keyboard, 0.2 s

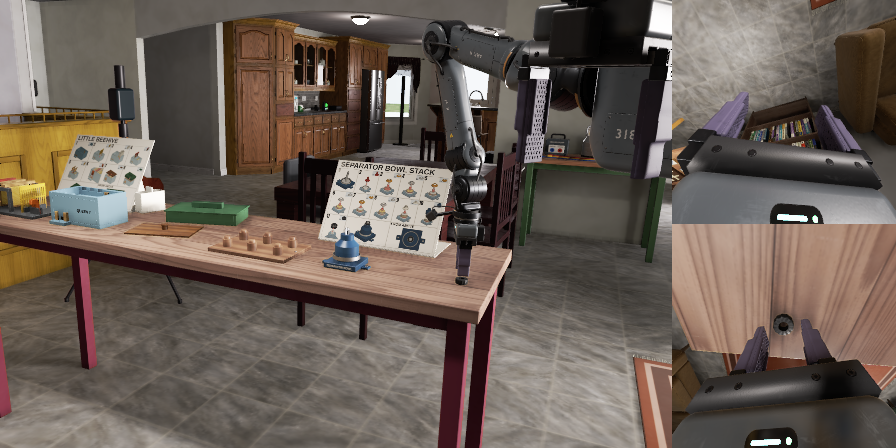R 336 446 1359, 0 100 0, 13 0 99, 47. L 212 52 473, 0 100 0, 60 0 -80, 94. Base. Camera 487, 1 24 97, 100 -2 0

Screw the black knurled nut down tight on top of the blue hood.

R> f16
